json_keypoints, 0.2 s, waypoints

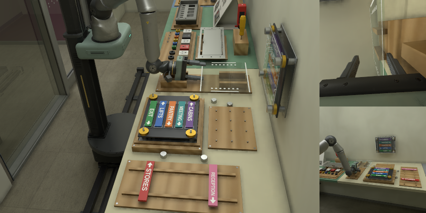R 575 -300 59, 99 0 -12, -12 0 -99, 63. Base. Camera 612 -1561 786, -16 79 -59, 99 14 -7
{"arm": {"points": [455.6, -300.2, 73.6, 579.8, -300.3, 100.3, 569.7, -300.4, 17.6]}, "base": [0.0, 0.0, 0.000]}

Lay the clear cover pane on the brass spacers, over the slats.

{"arm": {"points": [455.5, -300.2, 73.7, 579.1, -300.3, 95.5, 570.1, -300.3, 22.6]}, "base": [0.0, -0.1, 0.000]}
